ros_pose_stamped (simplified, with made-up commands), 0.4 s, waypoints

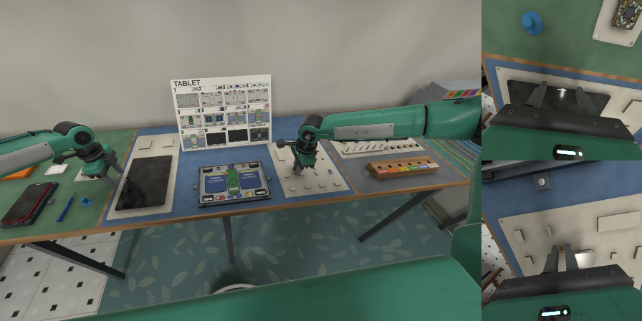R 555 -300 11, 0 0 -100, 100 1 0, 14. L 599 391 32, 0 -8 -100, 100 -1 0, 60. Base. Camera 131 -11 573, 67 -10 -74, -14 -99 0
right_pose: {position: {x: 0.5552, y: -0.3004, z: 0.0109}, orientation: {x: 0.702, y: 0.712, z: 0.003, w: 0.000}}
right_gripper: {position: 0.0140}
left_pose: {position: {x: 0.5992, y: 0.3908, z: 0.0321}, orientation: {x: 0.709, y: 0.704, z: -0.029, w: 0.030}}
left_gripper: {position: 0.0596}
base: {forward: 0.0000, left: 0.0000, turn_left: 0.000}

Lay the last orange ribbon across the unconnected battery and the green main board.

right_pose: {position: {x: 0.5554, y: -0.2997, z: 0.0024}, orientation: {x: 0.703, y: 0.712, z: 0.003, w: 0.001}}
left_pose: {position: {x: 0.5991, y: 0.3910, z: 0.0320}, orientation: {x: 0.709, y: 0.704, z: -0.029, w: 0.030}}
base: {forward: 0.0000, left: 0.0002, turn_left: 0.000}
